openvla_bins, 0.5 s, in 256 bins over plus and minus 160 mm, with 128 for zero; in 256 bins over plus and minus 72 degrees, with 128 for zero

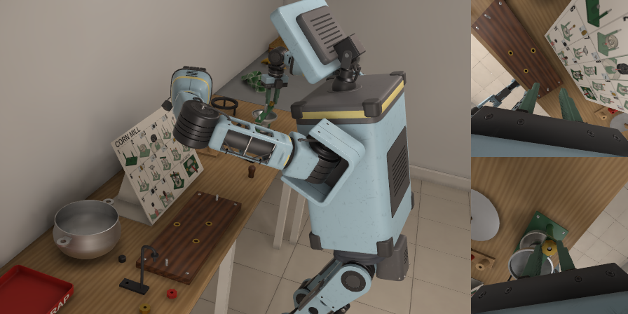R 159 -245 2309, -11 88 47, 90 -12 43, 28. L -147 -52 1651, -11 87 47, -35 -48 80, 39. Base. Camera 1020, 10 -88 -47

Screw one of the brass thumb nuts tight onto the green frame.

128 128 128 116 220 177 43 128 128 128 128 128 128 92 128 128 128
